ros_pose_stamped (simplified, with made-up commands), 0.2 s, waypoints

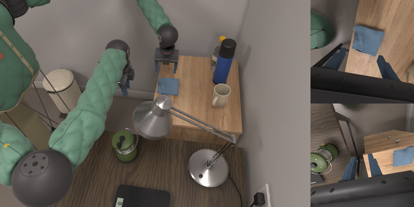R 599 48 973, 0 -1 -100, 0 100 -1, 30. L 743 259 897, -6 -1 -100, 100 4 -6, 80. Camera 863 -567 1736, -13 58 -80, 99 16 -5
right_pose: {position: {x: 0.5994, y: 0.0480, z: 0.9731}, orientation: {x: 0.000, y: 1.000, z: -0.003, w: 0.001}}
right_gripper: {position: 0.0296}
left_pose: {position: {x: 0.7427, y: 0.2588, z: 0.8972}, orientation: {x: -0.691, y: -0.722, z: 0.022, w: 0.017}}
left_gripper: {position: 0.0796}

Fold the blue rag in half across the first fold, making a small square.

right_pose: {position: {x: 0.5993, y: 0.0479, z: 0.9732}, orientation: {x: 0.000, y: 1.000, z: -0.003, w: 0.001}}
left_pose: {position: {x: 0.7255, y: 0.2600, z: 0.8684}, orientation: {x: -0.691, y: -0.722, z: -0.006, w: -0.005}}
left_gripper: {position: 0.0396}
